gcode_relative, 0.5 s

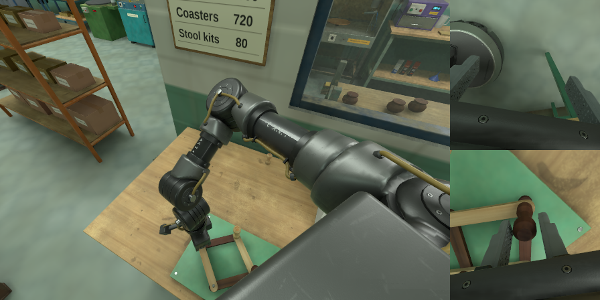R 359 -90 91, 0 -1 -100, 100 -9 0, 34. L 331 450 163, 0 0 -100, 99 13 0, 110. Base. Camera 119 -42 766, 59 -36 -72, -52 -85 0

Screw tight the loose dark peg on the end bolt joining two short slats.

T1 G91 G1 X0.0 Y0.0 Z0.0 A0.3 B0.1 C59.6 S34.3
